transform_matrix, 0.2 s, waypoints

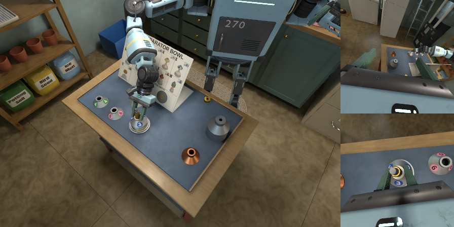R 577 -441 100, 54 -19 -82, -33 -94 0, 35. L 422 184 521, 64 -66 -39, -67 -73 13, 110. Base. Camera 1064 -186 903, -55 -11 -83, -19 98 0
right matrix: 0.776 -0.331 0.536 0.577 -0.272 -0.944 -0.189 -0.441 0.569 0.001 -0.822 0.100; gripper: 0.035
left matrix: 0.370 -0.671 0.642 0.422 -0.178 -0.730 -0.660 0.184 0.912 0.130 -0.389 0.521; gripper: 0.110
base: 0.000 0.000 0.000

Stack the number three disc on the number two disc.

right matrix: 0.776 -0.331 0.537 0.577 -0.272 -0.944 -0.189 -0.441 0.570 0.000 -0.822 0.095; gripper: 0.025
left matrix: 0.369 -0.671 0.643 0.421 -0.177 -0.730 -0.660 0.184 0.912 0.130 -0.389 0.521
